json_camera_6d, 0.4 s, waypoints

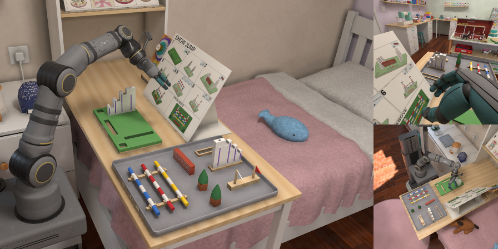R -80 -150 1407, 47 49 74, 44 60 -67, 30, tips 12 18 104, 20 61 105, 5 61 105. Base. Camera 796, 7 -85 -52
{"arm": {"position": [-0.080, -0.150, 1.407], "rotation": [0.768, -0.637, -0.068, 0.437, 0.598, -0.672], "gripper": 0.030, "thumb": [0.012, 0.018, 0.104], "index": [0.020, 0.061, 0.105], "middle": [0.005, 0.061, 0.105]}, "base": [0.000, 0.000, 0.000]}

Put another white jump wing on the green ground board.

{"arm": {"position": [0.029, -0.064, 1.315], "rotation": [0.809, -0.586, 0.050, 0.447, 0.557, -0.700], "gripper": 0.031, "thumb": [0.013, 0.018, 0.104], "index": [0.020, 0.061, 0.105], "middle": [0.005, 0.060, 0.105]}, "base": [0.000, 0.000, 0.000]}
